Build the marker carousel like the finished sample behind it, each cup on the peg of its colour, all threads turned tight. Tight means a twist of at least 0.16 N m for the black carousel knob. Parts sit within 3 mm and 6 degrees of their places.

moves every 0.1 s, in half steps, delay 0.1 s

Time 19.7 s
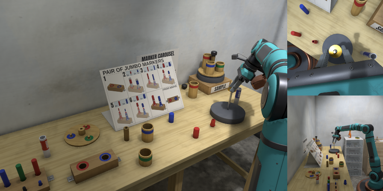C529 R607633503459590512528500596041

R498498492
hold
R501498496
hold
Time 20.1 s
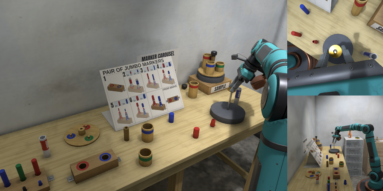C529 R607633502459590512528500596041

R502498499
hold
hold
hold
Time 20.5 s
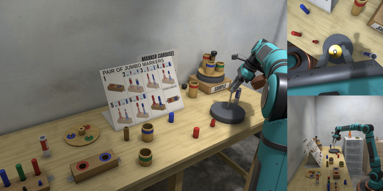C529 R607633503459590512528500596041

hold
R500496500
R501498502
hold
R498498501
R495498497
hold
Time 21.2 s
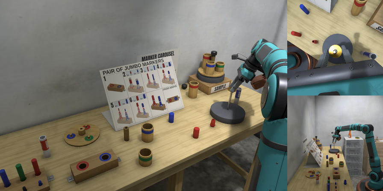C529 R608633503459590512528500596041

R494498495
R498498492
R500496492500500500500
R502498491
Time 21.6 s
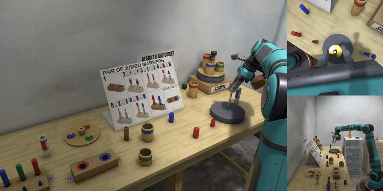C529 R607633503459590512528500596041

R505498494
R506498498
hold
R503496503
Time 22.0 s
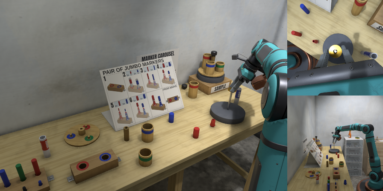C529 R608633502459590512528500596041

hold
R497498503
hold
R495498497
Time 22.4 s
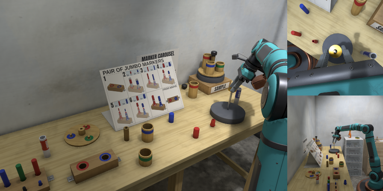C529 R608633503459590512528500596041

hold
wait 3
R499498496
R498496494
R498498492
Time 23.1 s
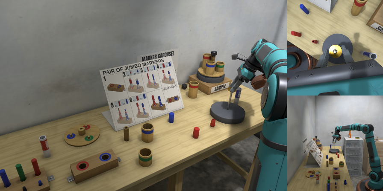C529 R608633503459590512528500596041

hold
R500498494
R501496498
hold
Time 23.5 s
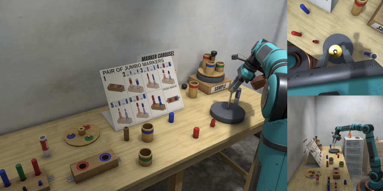C529 R607633502459590512528500596041

R502498499
R500498500
hold
R498496501
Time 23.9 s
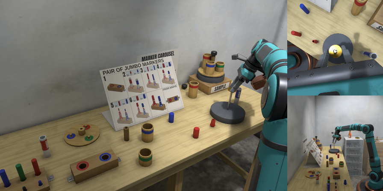C529 R608633502459590512528500596041

R498496499
R496498499
R495498497
hold
R496498495
R498498494
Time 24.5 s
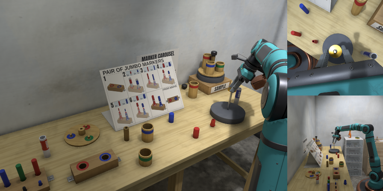C529 R607633503460591512528500596041

R499498496
hold
R499498498
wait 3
R499500496
R499502496
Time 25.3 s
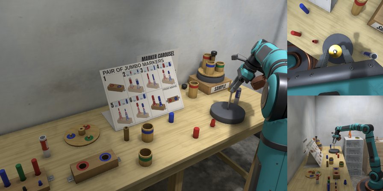C529 R607633502459591512528500596041

hold
hold
hold
R499510498
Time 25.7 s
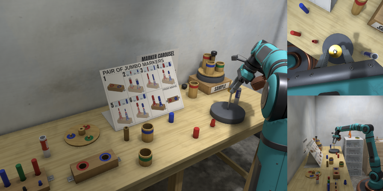C529 R607634502459591512528500596041

R499524498
R499550498
R499572498
R499590496
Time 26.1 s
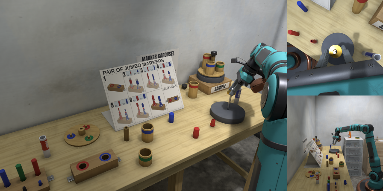C529 R607639502459590512528500596041

R499598496
R499596496
R499586498
R499566498
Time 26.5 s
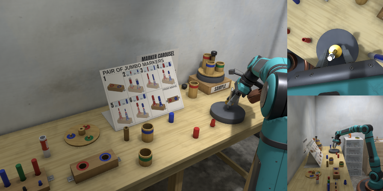C529 R607654502459590512528500596041

R499544498
R499522496
R499510496
hold
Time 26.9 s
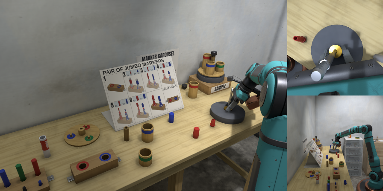C529 R607662502459591512528500596041

R499500498
hold
hold
R499496498
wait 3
R499498498500500500513
hold
hold
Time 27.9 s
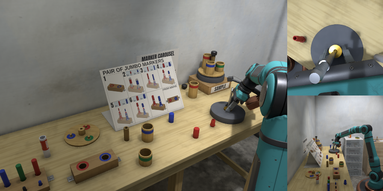C529 R607662502459591512528500596053

hold
R499492498
R499480498
R499456496
R499420496
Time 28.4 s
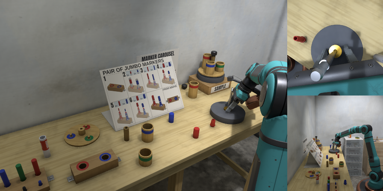C529 R607661503459591512528500596054

R499384496
R497354497
R488340495
R470340490
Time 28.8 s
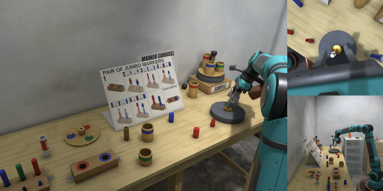C529 R607644502459591512528500596054

R441352484
R405376476
R374404469
R351436463
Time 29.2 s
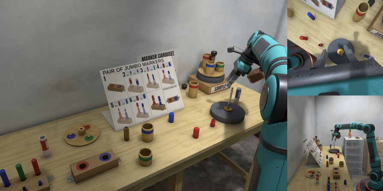C529 R598622500460591512528500596054

R340460460
R334480459
R334494459
R333504458
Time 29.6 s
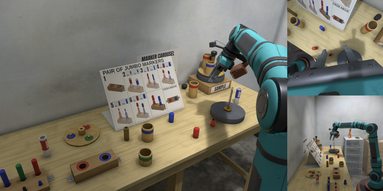C529 R574615495460591512528500596054

R333512458
R333516458
R331516458
R332516460
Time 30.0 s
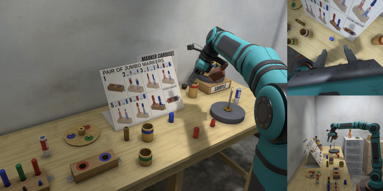C529 R548617489460591512528500596054

R331516458
R332518460
R331516458
R331516458
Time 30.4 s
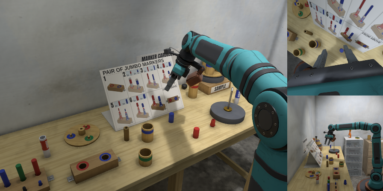C529 R522620483460591512528500596054

R331516458
R333516458
R332516460
R332516460
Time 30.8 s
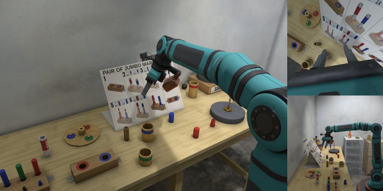C529 R495623476460591512528500596054

R332518460
R332518460
R334520460
R334526460
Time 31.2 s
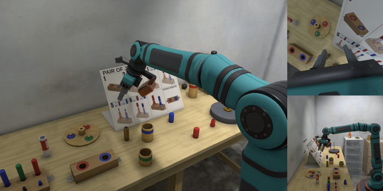C529 R469626471460591512528500596054

R336536461
R339548462
R347564464
R361584466
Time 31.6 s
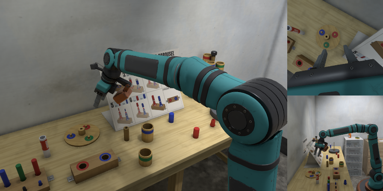C529 R444632465460591512528500596054

R383600472
R415608479
R446600487
R473576493
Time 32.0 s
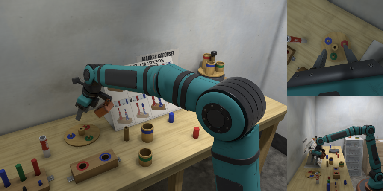C529 R426647460460591512528500596054

R489548497
R498526499
R500514500
hold
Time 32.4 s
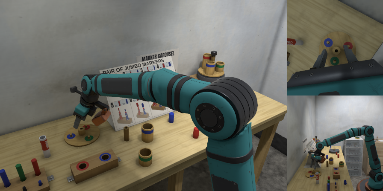C529 R423655460459591512528500596054

hold
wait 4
R504498501
hold
hold
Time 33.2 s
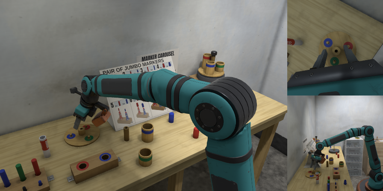C529 R423656460459591512528500596054

hold
hold
R504506499500502500492
R504518499
R506536498
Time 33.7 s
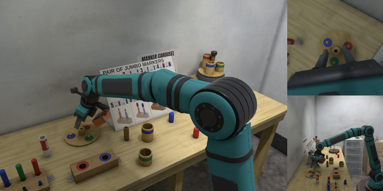C529 R424656460459591512529500596046

R506550498
R506548498
R504536499
R504520499
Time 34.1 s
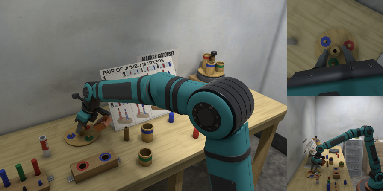C529 R424664460460591512529500596046

hold
hold
hold
hold
R502496499500500500460
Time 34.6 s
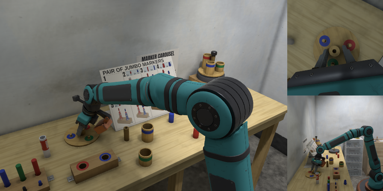C529 R424666460460591512529500596046

R502496499500500500460
R501496498500500500466
hold
R501490498
R502476499
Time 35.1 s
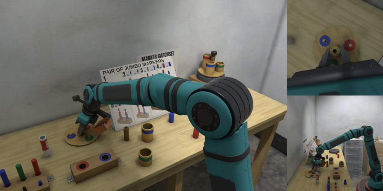C529 R424666460460591512529500596031

R502446499
R502412499
R502376499
R502352499
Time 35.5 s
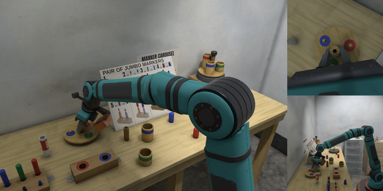C529 R424660460460591512529500596031

R502336499500498500500
R502330499500496500500
R511328501500494500500
R526334505500490500500
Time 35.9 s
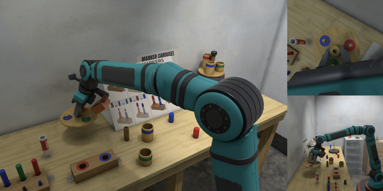C529 R424637460460591512528500596031

R555348509501488502500
R586366518501486502500
R616392524500486502500
R641418531500486500500
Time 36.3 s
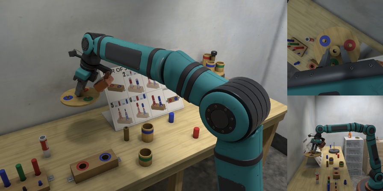C529 R430613461459591509523500597031

R655444534500486500500
R662466536500484500500
R665482536500484500500
R665494536500484498500
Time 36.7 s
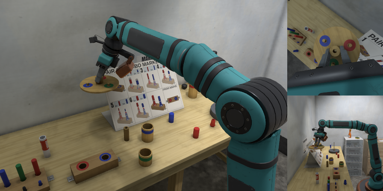C529 R453602466458591506515500599031

R666498535502484498500
R667502535502482498500
R666504536500482500500
R666504536500482500500
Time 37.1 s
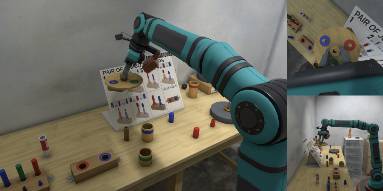C529 R478601472458591502506500600031

R667506537500484500500
R666506535500482498500
R666506534500482498500
R667506536500482498500
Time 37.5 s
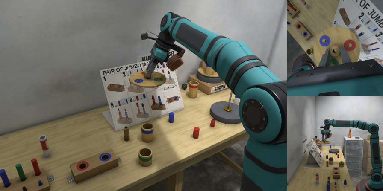C529 R504602478457590498496500600031

R666506537500482498500
R667506537500484498500
R665504535500484498500
R667504537500484500500
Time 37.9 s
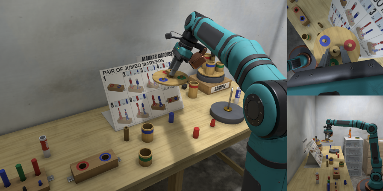C529 R530603484458591494486500599031

R664504536500482500500
R666506536500482500500
R666506536500482498500
R666506536500484498500
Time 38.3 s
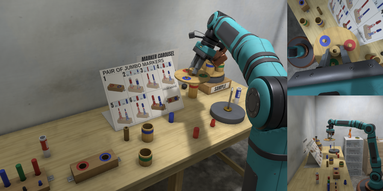C529 R556604490458590490477500597031

R666508537500484498500
R664514536501484498500
R661528534500486500500
R655544534500486500500
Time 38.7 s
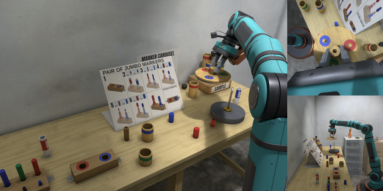C529 R581605496460591487469500595031

R634560528500488500500
R603576521499488497500
R568574514
R536560506
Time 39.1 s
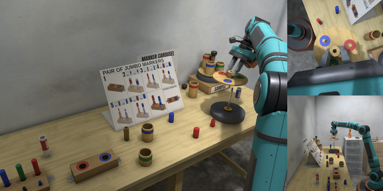C529 R604613501460590484462500593031

R516538503
R504520500
R501510498
hold
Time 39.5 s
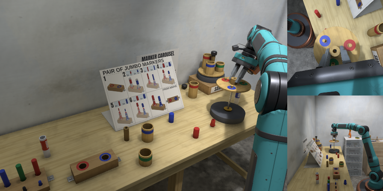C529 R608621502462591483460500592031

hold
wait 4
R498496495
hold
hold
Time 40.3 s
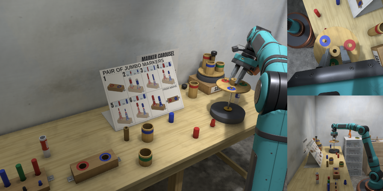C529 R608622502462591483460500592031

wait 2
R501498498
R500504500
R500508500
R500512500
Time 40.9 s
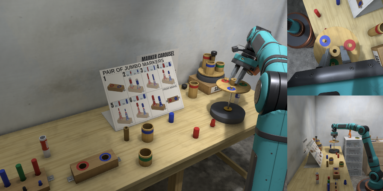C529 R608622502462591483460500592031

R499512497
R499510497
R499510497
R499510497
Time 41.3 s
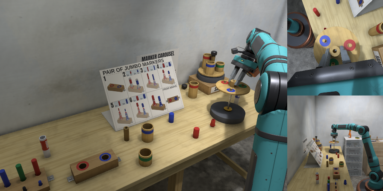C529 R608625502462591483460500592031

R499512497
R499512497
R499512497
R501512498
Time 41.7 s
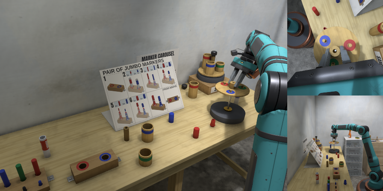C529 R608627502462591483460500592031

R502510496
hold
R499496497
hold
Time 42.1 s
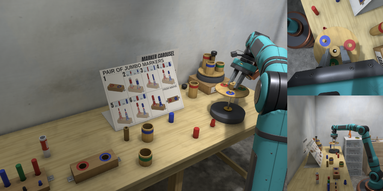C529 R608628502461591483460500592031

R499496497
hold
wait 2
R502496496
R502496494
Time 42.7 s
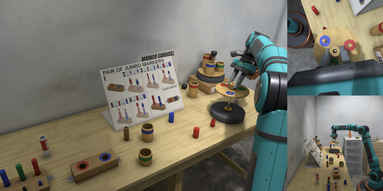C529 R608628502462591483460500592031

R504498495
hold
R503498499
R500498500
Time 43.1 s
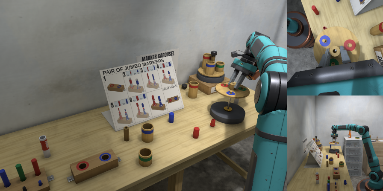C529 R608629502462591483460500592031

R499500502
R497500501
R496500500
R494500498502500501500
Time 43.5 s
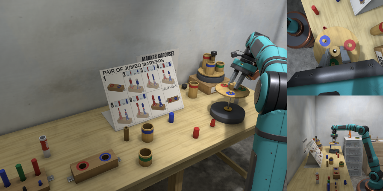C529 R608629502462591483460501592031

R495498496
hold
R498496495
R499496493
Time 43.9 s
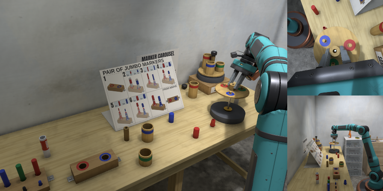C529 R608629502462591483460500592031

R501498494
R502498494
R502498496
R501498498
